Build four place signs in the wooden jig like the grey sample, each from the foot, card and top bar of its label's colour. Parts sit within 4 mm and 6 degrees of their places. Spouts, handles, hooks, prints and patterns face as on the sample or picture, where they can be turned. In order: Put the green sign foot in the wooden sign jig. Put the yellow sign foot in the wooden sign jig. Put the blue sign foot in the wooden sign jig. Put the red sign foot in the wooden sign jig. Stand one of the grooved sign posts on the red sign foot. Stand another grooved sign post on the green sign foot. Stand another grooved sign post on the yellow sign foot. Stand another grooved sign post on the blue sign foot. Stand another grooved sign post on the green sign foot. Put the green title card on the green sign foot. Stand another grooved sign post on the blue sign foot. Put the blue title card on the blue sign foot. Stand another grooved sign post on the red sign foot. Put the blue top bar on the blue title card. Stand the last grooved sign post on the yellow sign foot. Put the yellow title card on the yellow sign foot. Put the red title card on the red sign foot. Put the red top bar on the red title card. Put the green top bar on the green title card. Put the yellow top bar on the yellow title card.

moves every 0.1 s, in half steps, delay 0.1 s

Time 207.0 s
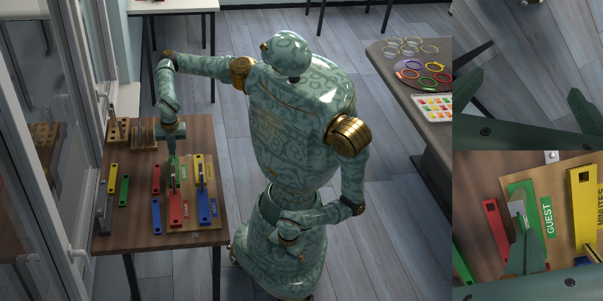C542 R456790567501600500599499510001e450733640 L558840481501600499578499438110e618801518

hold
hold
R500502500500500500513
hold
hold
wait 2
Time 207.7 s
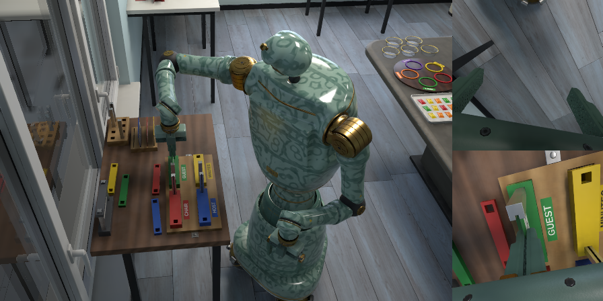C542 R456791567501600500599499510013e450733640 L558840481500600499578499438110e618801518

R502498501
hold
hold
hold
R500484500
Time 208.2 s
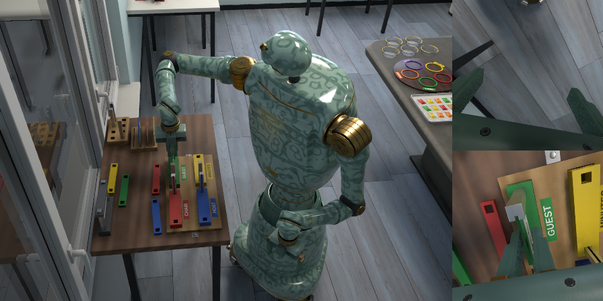C542 R456791567501600500599499510014e450733640 L558840481501600499578499438110e618801518

R497464501
R487446512
R474436525
R453444543
R435462557
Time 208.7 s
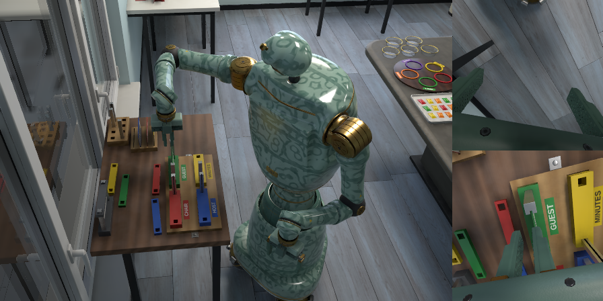C542 R449778573501600499599499510014e453727646 L558840481500600499578499438110e618801518

R428480565
R427490567502500501512
R424496568
R424498568
R424498568
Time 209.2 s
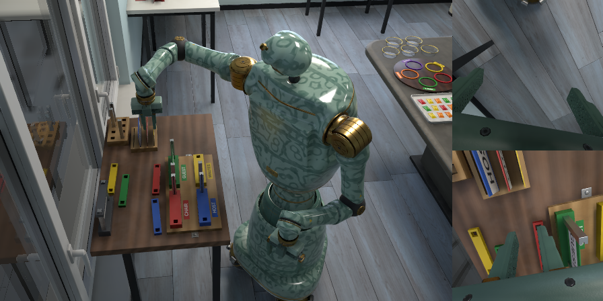C542 R428775591501600500599499510026e460726657 L558840481500600499578499438110e618801518

R424498568
R425500567
R425500567
R425498567
R425500567
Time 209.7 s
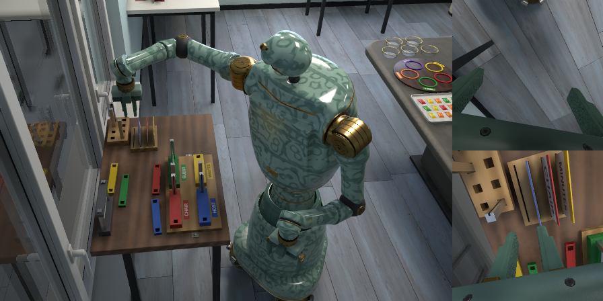C542 R407774610501600499599499510026e461725658 L558840481500600499578499438110e618801518

R425502567
R423502566
R429506562
R439510552e476500466
R461518533
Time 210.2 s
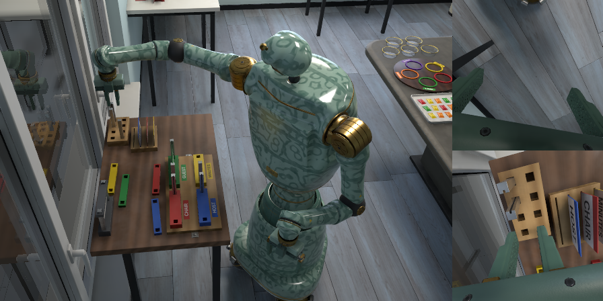C542 R388776628502600499599498510026e456726651 L558840481500600499578499438110e619801518

R485524514
R495518502
hold
hold
hold
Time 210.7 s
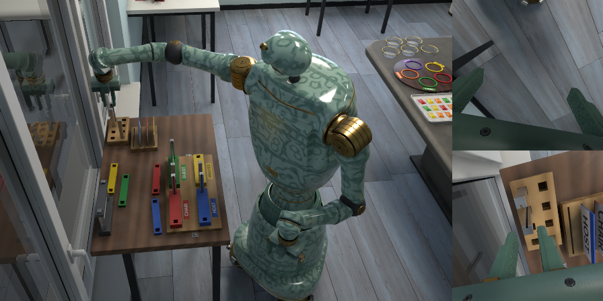C542 R386780629501600500599499510026e455727650 L558840481501600499578499438110e619801518

R501512498
R501526498
R502534501
R502538501
R500532500
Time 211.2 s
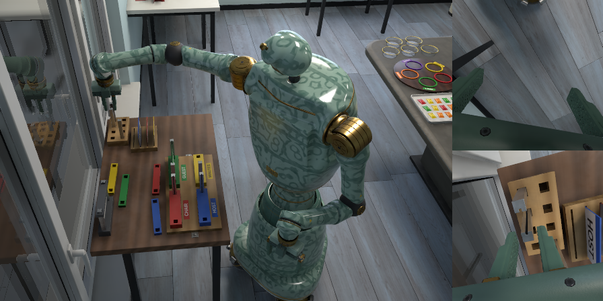C542 R386787629501600500599499510026e455729650 L558840481501600499578499438110e619801518

R500524500
hold
R502502501
hold
R500500500500500500474
hold
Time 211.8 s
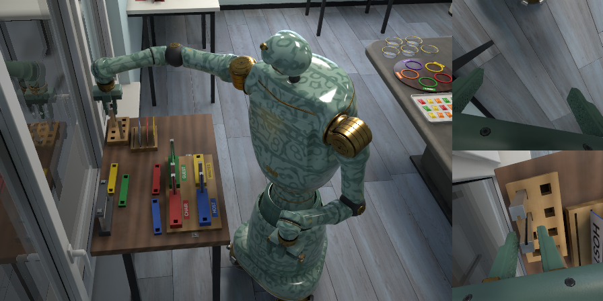C542 R386790629500600500599500510026e455730650 L558840481500600499578499438110e619801518

hold
hold
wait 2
R502482501
R502462501
R502440501
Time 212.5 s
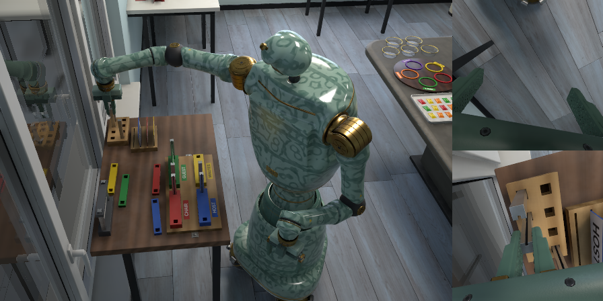C542 R386788629501600500599499510013e455729650 L558840481501600499578499438110e619801518

R502424501
R503410499
R506402494
R518404481
R531412462
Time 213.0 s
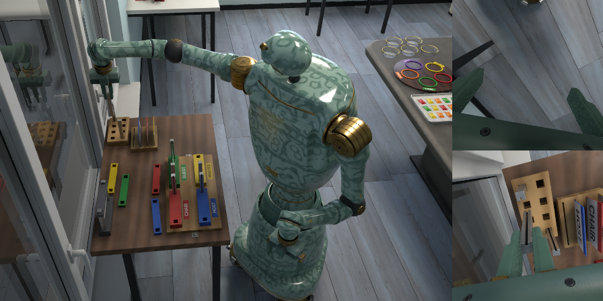C542 R387765628500600500599500510013e455723649 L558840481501600499578499438110e619801518

R546436444
R557460429
R564482423
R565496419
R566502417
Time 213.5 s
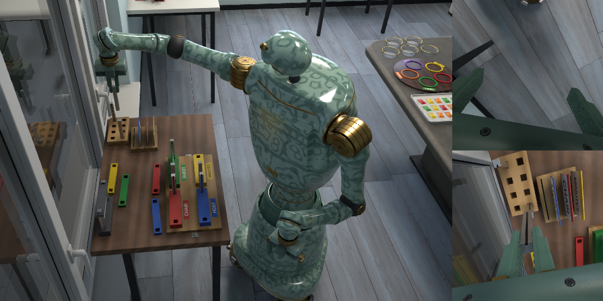C542 R401752611500600501599500510013e456721651 L558840481501600499578499438110e619801518

R568504418
R568504416
R568504418
R568504416e484490473
R568504416e484486469
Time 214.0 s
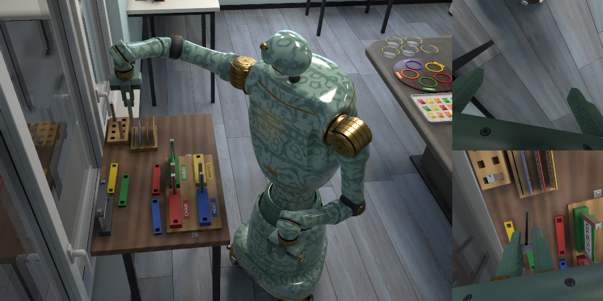C542 R419753588500600501599500510013e453720647 L558840481501600499578499438110e618801518

R568502416
R568502418
R568504418
R566504417
R566504417
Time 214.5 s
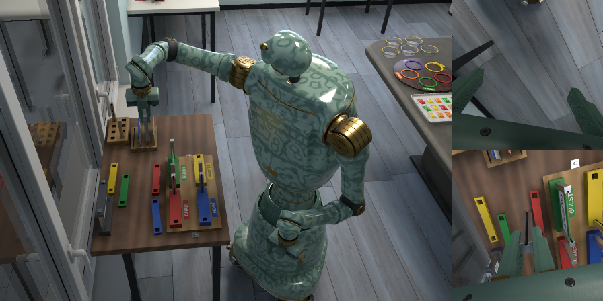C542 R437753566500600501599500510013e448717633 L558840481501600499578499438110e618801518

R567502420
R568502418
R568502418
R565502419
R568502418
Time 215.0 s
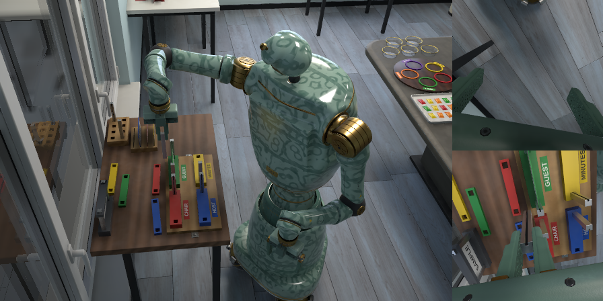C542 R455754543500600501599500510013e444712611 L558840481501600499578499438110e618801518

R565502419e505498410
R565502419e511496410
R565504419e518494409
R565504419
R565512419
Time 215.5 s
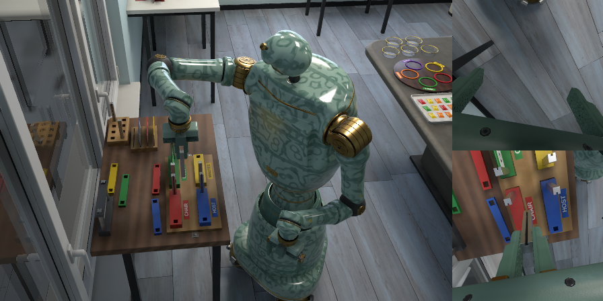C542 R473755521500600501599500510013e449710585 L558840481501600499578499438110e618801518

R561524424
R554546432
R543566445
R527578465e516562461
R513582481
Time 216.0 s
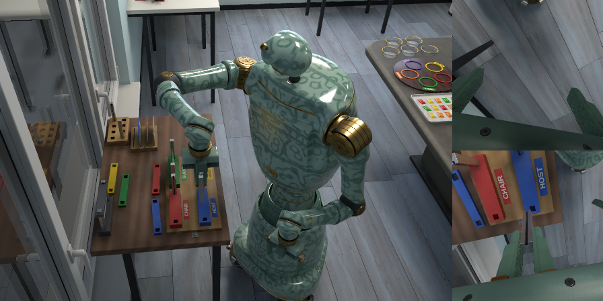C542 R487767503500600501599500510013e456719567 L558840481501600499578499438110e619801518

R505566493
R502544501
R499522502
hold
hold
